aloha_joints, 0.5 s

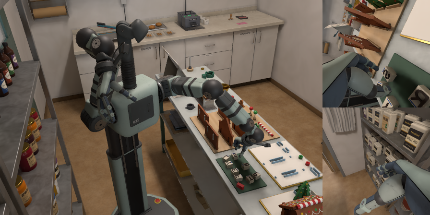R joints 166 -20 -65 66 -75 -47 123, 483 -286 623, 60 29 -74, 26 -95 -16, 81, tips 13 -10 103, 18 89 104, 3 90 105, -11 90 102. L joints 111 4 -19 74 3 -72 126, 446 364 55, -12 -22 -97, 86 -52 1, 27, tips 12 -12 105, 13 -67 106, 5 -37 63, -8 -34 56. Torso joints 821. Base. Camera 1103 -620 1048, -68 52 -53, 63 77 -6
[1.932, 0.067, -0.330, 1.297, 0.054, -1.265, 2.193, 0.34, 0.012, -0.012, 0.105, 0.013, -0.067, 0.106, 0.005, -0.037, 0.063, -0.008, -0.034, 0.056, 2.900, -0.346, -1.141, 1.160, -1.304, -0.823, 2.151, 1.00, 0.013, -0.010, 0.103, 0.018, 0.089, 0.104, 0.003, 0.090, 0.105, -0.011, 0.090, 0.102, 0.821, 0.000, 0.000, 0.000]

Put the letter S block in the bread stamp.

[1.973, 0.074, -0.331, 1.400, 0.063, -1.207, 2.193, 0.34, 0.012, -0.012, 0.105, 0.013, -0.067, 0.106, 0.006, -0.037, 0.062, -0.008, -0.034, 0.056, 2.898, -0.345, -1.141, 1.159, -1.304, -0.823, 2.152, 1.00, 0.013, -0.010, 0.103, 0.018, 0.089, 0.104, 0.003, 0.090, 0.105, -0.011, 0.090, 0.102, 0.821, 0.000, 0.000, 0.000]
